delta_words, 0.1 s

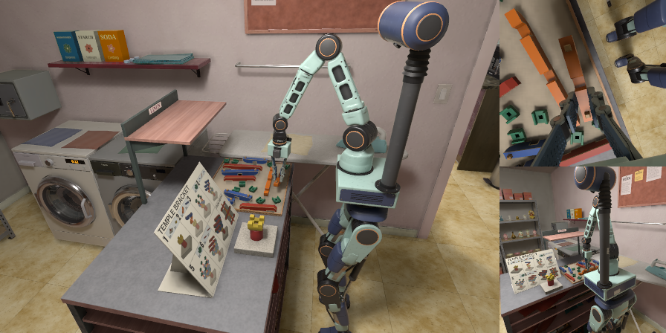R 114 760 1209, -1 100 0, 93 1 -36, 19. Base. Camera 844, -2 50 87, 100 3 0

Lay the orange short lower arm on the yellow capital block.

R left 20 up 26 near 49 cw 9 close 9 B500500500
